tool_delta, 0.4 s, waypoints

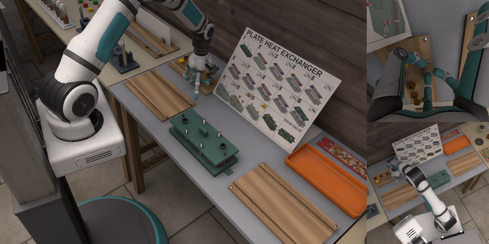R 84 856 1090, 0 100 0, -90 0 45, 23, tips 0 -20 132, 113 -37 129, 11 15 132, -11 16 133, -112 -36 130. Base. Camera 886, 1 71 70, 100 -2 0

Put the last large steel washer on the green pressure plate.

R500500524500500500499t500500500i500500500m500500500r500500500l499500499
